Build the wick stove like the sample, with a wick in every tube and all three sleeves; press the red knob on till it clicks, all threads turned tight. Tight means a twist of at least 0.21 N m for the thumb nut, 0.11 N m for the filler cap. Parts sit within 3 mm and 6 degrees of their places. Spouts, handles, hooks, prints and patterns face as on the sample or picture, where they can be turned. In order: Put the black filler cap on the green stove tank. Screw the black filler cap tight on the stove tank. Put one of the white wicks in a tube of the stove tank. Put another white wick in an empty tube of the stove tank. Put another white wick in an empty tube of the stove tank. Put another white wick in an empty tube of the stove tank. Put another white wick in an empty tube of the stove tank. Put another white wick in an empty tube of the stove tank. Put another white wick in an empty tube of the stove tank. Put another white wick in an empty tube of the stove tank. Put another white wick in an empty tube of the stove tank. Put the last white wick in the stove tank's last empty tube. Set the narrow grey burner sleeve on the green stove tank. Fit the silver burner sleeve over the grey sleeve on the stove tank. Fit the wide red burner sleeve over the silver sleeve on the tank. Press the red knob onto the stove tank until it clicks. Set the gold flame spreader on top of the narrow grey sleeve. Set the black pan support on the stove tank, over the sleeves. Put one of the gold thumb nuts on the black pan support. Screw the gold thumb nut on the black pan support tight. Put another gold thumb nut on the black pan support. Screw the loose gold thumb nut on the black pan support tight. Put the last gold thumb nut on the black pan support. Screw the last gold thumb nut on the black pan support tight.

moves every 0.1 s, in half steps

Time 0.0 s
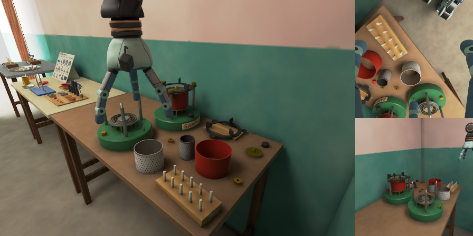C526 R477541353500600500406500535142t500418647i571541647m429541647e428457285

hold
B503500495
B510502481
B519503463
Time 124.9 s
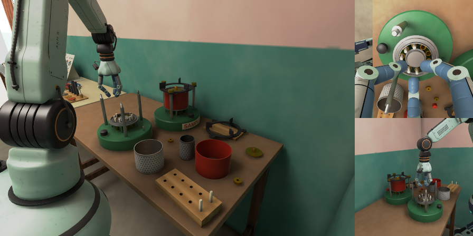C526 R427566466500600501588499548024t500480646i517510646m483510646e428464388

R545442439
R557476425500502500500
R565502415500502500500
R567520411
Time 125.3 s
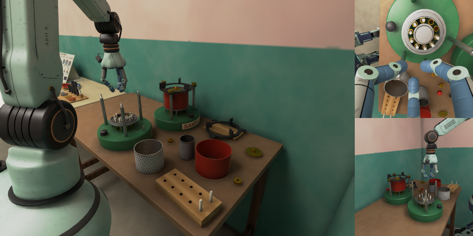C526 R439560450500600501588500547024t500480646i517510646m483510646e428459372

R565526413498502498500
R565526415498502498500
R567526413
R567526413498502500500
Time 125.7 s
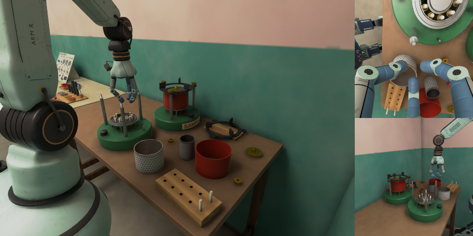C526 R451564434500600501589500546024t500480646i517510646m483510646e425457362

R567528413
R565528415
R567526413498502498500
R567526413
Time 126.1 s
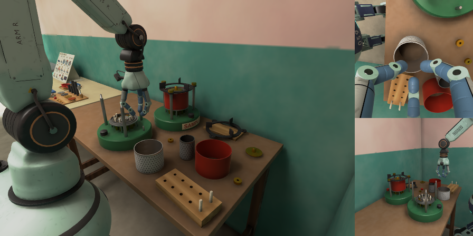C526 R467571413499600501589500545024t500480646i517510646m483510646e421457359

R567526413
R569528413498502498500
R567528413
R567526411
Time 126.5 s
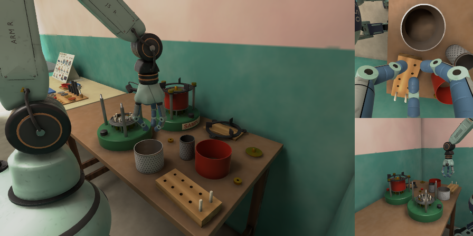C526 R481576394499600501590500544024t500480646i517510646m483510646e422457364

R569526411
R569528413498502498500
R569528413
R569526413498502498500
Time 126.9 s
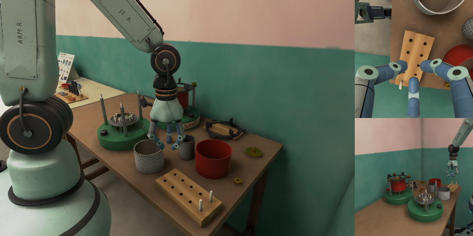C526 R495582375500600501590500543024t500480646i517510646m483510646e433459368

R569528411
R569528411
R567532415498502498500
R559550425
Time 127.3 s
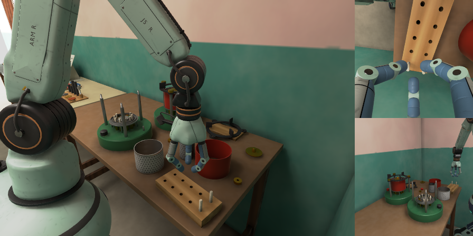C526 R508587358500600501591500542024t500480646i517510646m483510646e450462366

R547566441
R527568466
R512558486
R502534496
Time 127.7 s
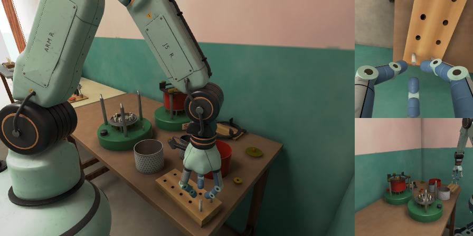C526 R516601347500600500591500542024t500480646i517510646m483510646e465469362

R500512500
R500502500500502500500
hold
hold
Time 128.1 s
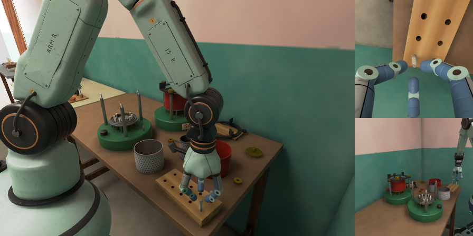C526 R516602347500600500591500541024t500480646i517510646m483510646e467469362

R500508500t500504500i496498500m504498500
R500518502
R500526502t500504500i496498500m504498500
R500528500t500504500i496497500m504498500
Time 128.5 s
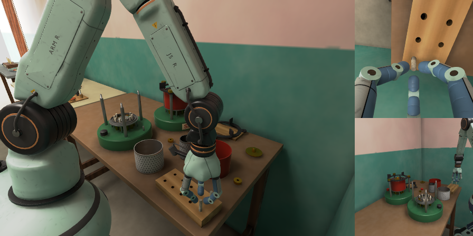C526 R516606348500600500591500541016t500484646i514508646m486508646e469471362

R500518498t500504500i496497500m504498500
Rt500504500i496497500m504498500
R500502500t500504500i496498500m504498500
Rt500504500i496498500m504498500
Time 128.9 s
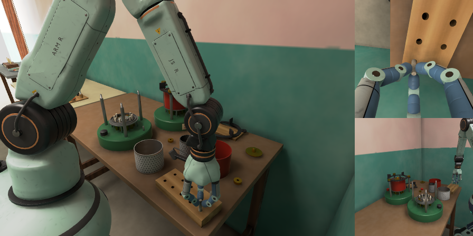C526 R516608347500600500591500541007t500489646i510505647m490506647e471472361

Rt500500499i498499499m502499499
R500500500t500505497i492495495m508495495
Rt500511494i485491490m515491490
R500496500t500514492i481490487m519490487
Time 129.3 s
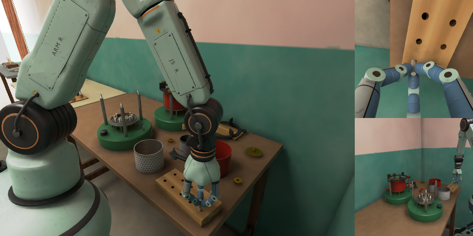C526 R516608347500600500591500541004t500490646i509504646m491505646e471472361

R500472500i482491488m518490488
R500446502500502500500t500513493
R496424506500506500500
R490416518500508500500
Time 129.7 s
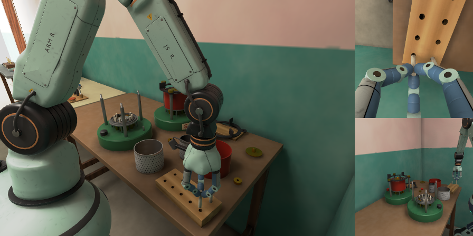C526 R516598348501600500592499539003t500490645i508504646m491505646e463467362

R477428546500510500500
R461452575500510500500
R454472591500510502500
R452482597500508502500
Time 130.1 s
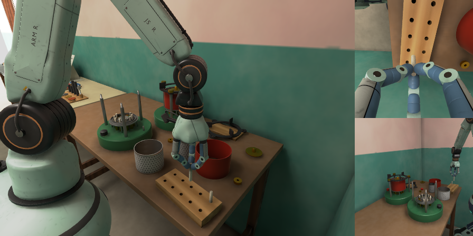C526 R508586362501600500595500532003t500490645i508504646m491505646e447462367

R452488597500508500500
R450488597502510500500
R450488599502510500500
R450488599502508502500
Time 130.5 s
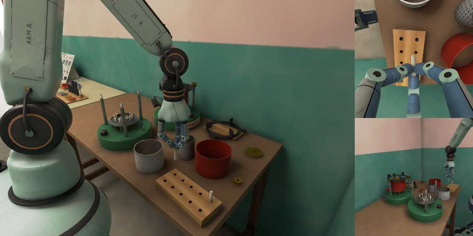C526 R498583383501600499597499525003t500490645i508504646m491505646e437460370

R448488597502508502500
R446486595502510502500
R442486595502510500500
R442488595502508500500
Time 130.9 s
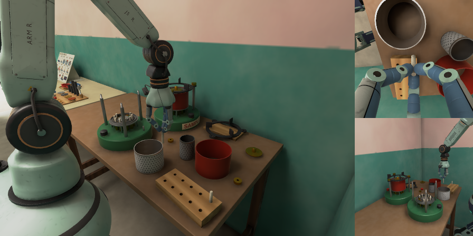C526 R486580404501600499598499519003t500490645i508504646m491505646e431459369

R440488595502508502500
R438488593502510502500
R436488591502510502500
R433488589502508502500
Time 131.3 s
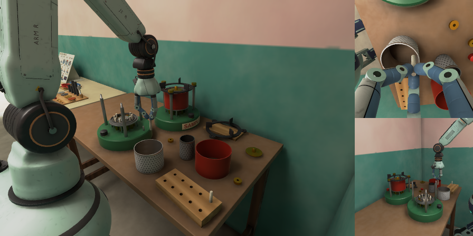C526 R472577424501600499599499512003t500490645i508504646m491505646e431459371

R431488589502508502500
R427488587502510502500
R427490585502510502500
R427488583502508502500
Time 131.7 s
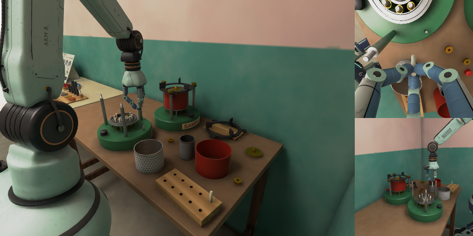C526 R459575440501600499600499506003t500490645i508504646m491505646e431460377

R427488585502508502500
R425488583502510502500
R425490585502510502500
R427496581502508500500
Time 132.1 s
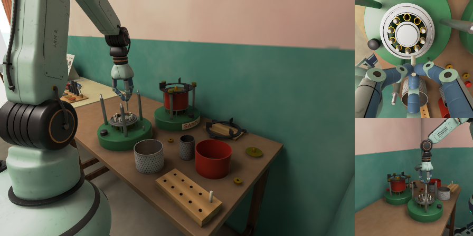C526 R443572458501600500600499499003t500490645i508504646m491505646e430463387

R437516569502510500500
R451538555502510502500
R473552532500508502500
R490552512500506502500
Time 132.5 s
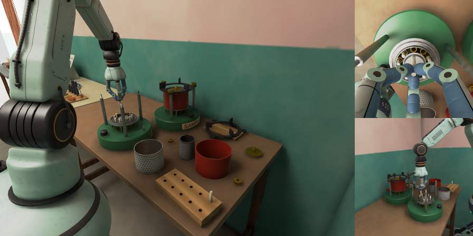C526 R430578472501600500600499491003t500490645i508504646m491505646e429469399

R498532502
hold
hold
hold
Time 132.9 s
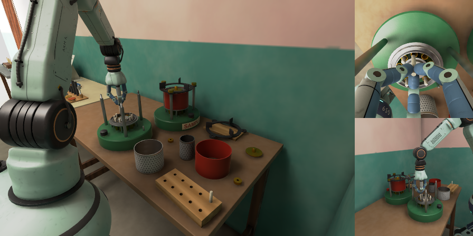C526 R430582472500600500599500490003t500490645i508504646m491505646e429470401

R502504500
R502510500
R502516500
R500520500
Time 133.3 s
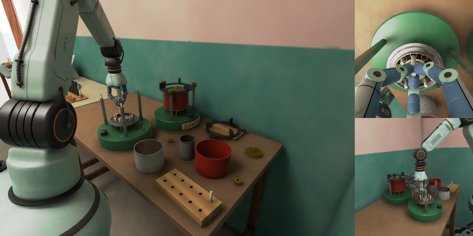C526 R430584472500600500599500490003t500490645i508504646m491505646e429471402

R500526500
R500530502
R500532500
R500536500
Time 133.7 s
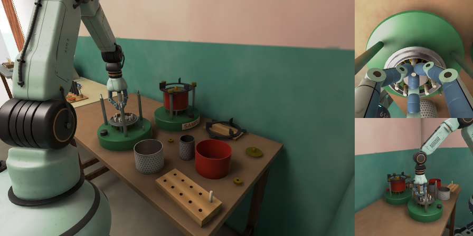C526 R430590472500600500599500490003t500491645i508504646m491505646e429473405

R500536500
R498532502
R498520500
R500510500
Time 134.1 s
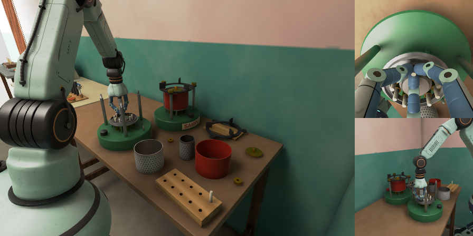C526 R430596473500600500599500490003t500491645i508504646m491505646e429475408

hold
hold
Rt500506497i491496495m509494495
R500502500500498500500t500499500i499500500m501500500
Rt500498500i502501500m498501500
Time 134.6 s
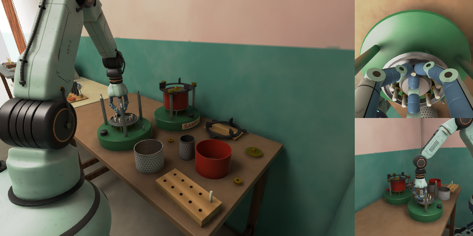C526 R430595473500600500600500491006t500489646i509505646m490505646e429475408

R500496500500500500500t500496500i503502500m497502500
R500474500500504500500t500492500i508505500m493504500
R502450498t500492501i508505500m493504500
R518448482500504500500i506503500m495503500
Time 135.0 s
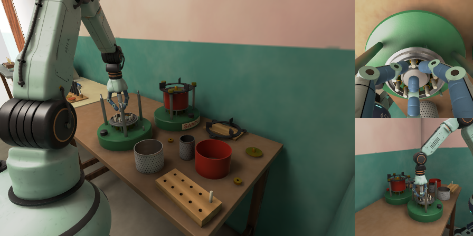C526 R431588472500600500599500489021t500481646i516509646m484509646e429472405

R537462465500506500500
R559484445500508500500
R573500431500510500500
R579506425500508500500
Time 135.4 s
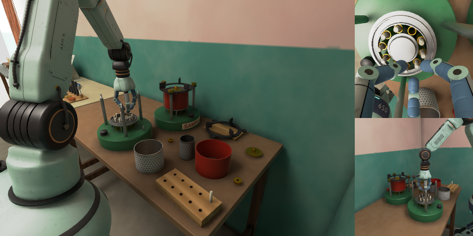C526 R444586459500600501598500482024t500480647i518510646m483510646e432467395

R581508423500508498500
R581508423498508498500
R579508423498508500500
R581508423498508500500
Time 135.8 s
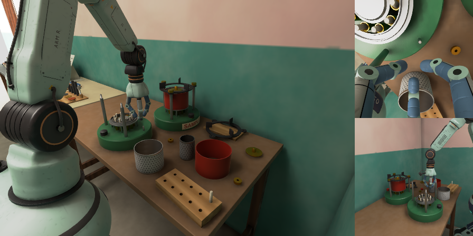C526 R462587442499600501597501476024t500480647i518510646m483510646e436464386

R579508419498508498500
R577508419500508498500
R575508417500508498500
R573508417498508498500
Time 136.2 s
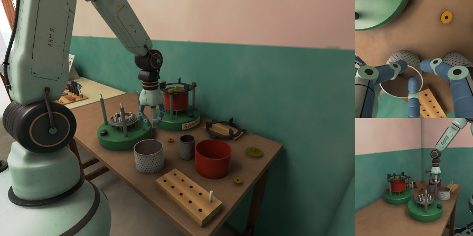C526 R478589424500600501596500471024t500480647i518510646m483510646e438463380

R573508415498510498500
R571508413498510498500
R567506413498508500500
R565506411498508500500
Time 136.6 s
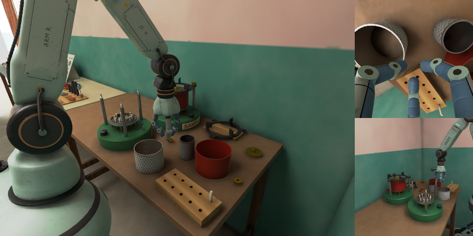C526 R493591405499600501593501464024t500480647i518510646m483510646e442462377

R564508409498508498500
R562510409498508498500
R560508409498508498500
R560508407498508498500
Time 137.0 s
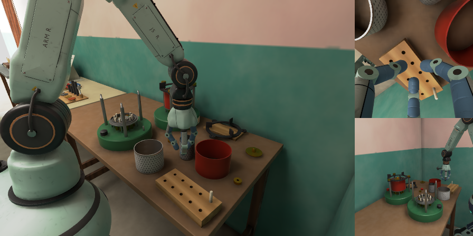C526 R505592388500600501591500459024t500480647i518510646m483510646e449464374

R560508405498508500500
R560508405498508500500
R558510407498508498500
R555516411498508498500
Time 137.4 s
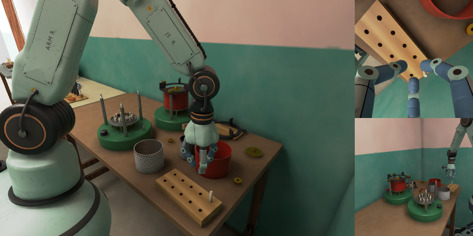C526 R517594367500600501589500454024t500480647i518510646m483510646e459466369

R549524421498508500500
R533536449498506500500
R516544478498506498500
R506528494
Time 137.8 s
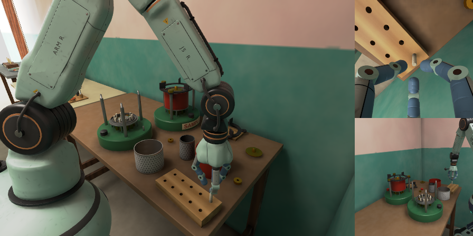C526 R524601355500600500586500449024t500480647i518510646m483510646e469471365

R500510498
hold
R500500502
R500502502t500505500i497499500m504498500
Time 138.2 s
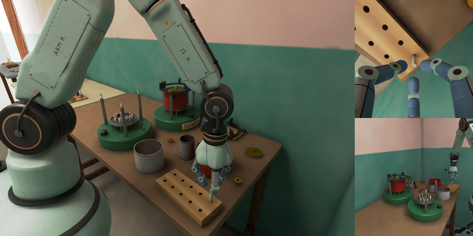C526 R525602355501600500586499449024t500480647i518510646m483510646e470472365

R500508502
R500516500t500505500i497499500
R500526500t500505500i497498500m504498500
R500530500t500505500i497498500m504498500
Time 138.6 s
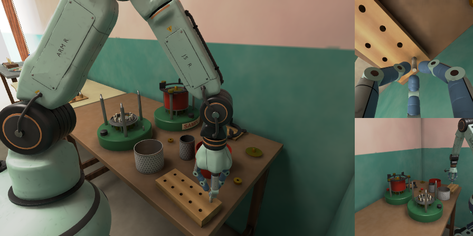C526 R525607355501600500586499449013t500487647i514508646m487508646e473473365

R500520500t500505500i497498500m504498500
Rt500505500i496498500m504498500
Rt500505500m504497500
Rt500501500i498499500m502499500
Rt500505497i493496496m507496496
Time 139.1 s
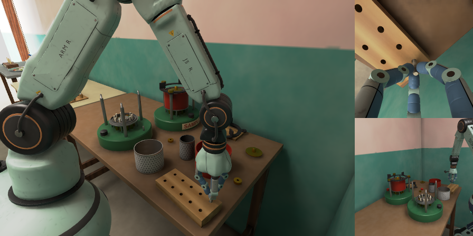C526 R524608355501600500586499449006t500491647i512507647m490506647e474475365

Rt500511493i486492491m514492490
Rm513492491
R500496502i488493492m512493492
R500474502t500509495i487493492
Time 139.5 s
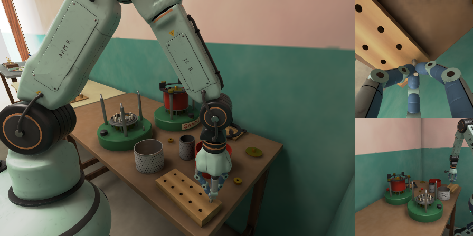C526 R524608355501600500586499449003t500493646i511506646m491505646e474475365

R500450502m513493492
R492434508500504500500
R482432520500506502500t500510495i486492492
R465446547500506502500t500511494i485492491m515492491
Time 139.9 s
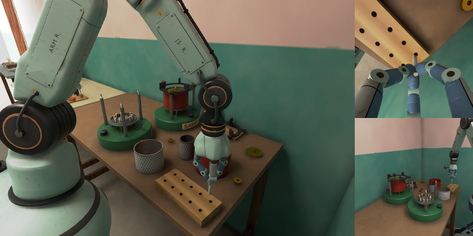C526 R523595357501600500585499447003t500493646i511506646m492505646e464468366

R449468571500506500500t500512493i483491490m517491489
R439480581500506500500t500513492i482490488m518491488
R435482583502506502500
R437482585502506502500i482490489
